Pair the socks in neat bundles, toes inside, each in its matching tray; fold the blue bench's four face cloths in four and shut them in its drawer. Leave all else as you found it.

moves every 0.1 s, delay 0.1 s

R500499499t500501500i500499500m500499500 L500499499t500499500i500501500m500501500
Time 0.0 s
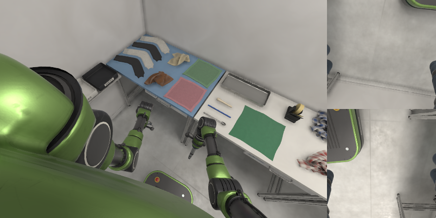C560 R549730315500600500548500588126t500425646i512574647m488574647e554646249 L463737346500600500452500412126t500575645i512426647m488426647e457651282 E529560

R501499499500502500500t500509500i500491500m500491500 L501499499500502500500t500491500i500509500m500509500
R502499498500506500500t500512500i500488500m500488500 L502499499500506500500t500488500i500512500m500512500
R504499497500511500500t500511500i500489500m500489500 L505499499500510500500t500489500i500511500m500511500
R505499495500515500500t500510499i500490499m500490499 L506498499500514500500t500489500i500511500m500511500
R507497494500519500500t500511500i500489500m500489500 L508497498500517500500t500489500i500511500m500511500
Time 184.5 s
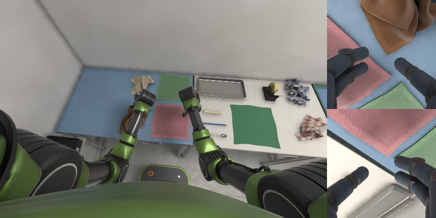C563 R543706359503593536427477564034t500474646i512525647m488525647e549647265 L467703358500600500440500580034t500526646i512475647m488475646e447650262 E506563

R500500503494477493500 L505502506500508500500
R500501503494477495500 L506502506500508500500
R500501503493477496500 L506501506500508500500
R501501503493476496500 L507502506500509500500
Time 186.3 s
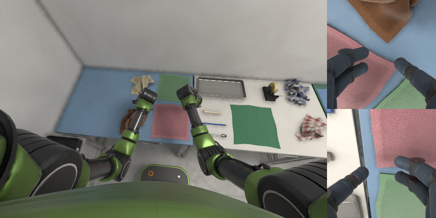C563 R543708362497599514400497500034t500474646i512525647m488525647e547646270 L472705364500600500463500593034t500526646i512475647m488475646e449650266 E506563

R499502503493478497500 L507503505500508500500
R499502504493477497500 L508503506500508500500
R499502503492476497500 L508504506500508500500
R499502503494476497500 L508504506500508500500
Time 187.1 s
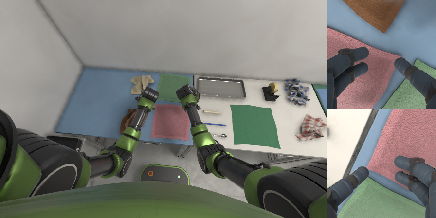C563 R542710364500600500414500450034t500474646i512525647m488525647e547645271 L477708368500600500479500598034t500526646i512475647m488475646e450649269 E506563

R498503503500475500500 L509504505500508500500
R498503502500475500500 L509504505500508500500
R499503503501475500500 L509505505500508500500
R499502503501474500500 L509504505500508500500
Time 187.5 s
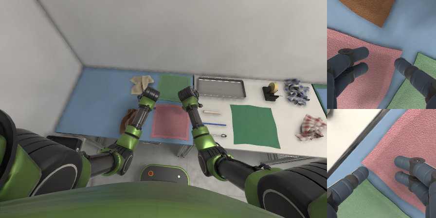C563 R542711365500600499431500427034t500474646i512525647m488525647e548646269 L480710370500600500488500599034t500526646i512475647m488475646e451649271 E506563

R498502503501474500500 L509504505500508500500
R498502502500475500500 L509504505500508500500
R497503502500475500500 L509505505501508500500
R498503503501476501500 L509505505501508500500
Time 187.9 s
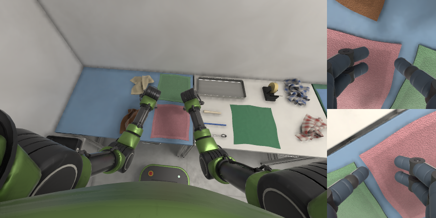C563 R541712366500600500455500411034t500474646i512525647m488525647e549647266 L483711372499600500497500600034t500526646i512475647m488475646e452648274 E506563

R498502503501478501500 L509504504500508499500
R498501502501481500500 L508503503500506499500
R498501501500485500500 L506503502500505500500
R499501501500489500500
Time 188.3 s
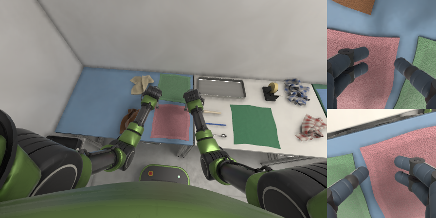C563 R540713368500600500478500402034t500474646i512525647m488525647e550647265 L486713373500600500505500600034t500526646i512475647m488475646e453647275 E506563

L502501500500502500500
hold
hold
hold
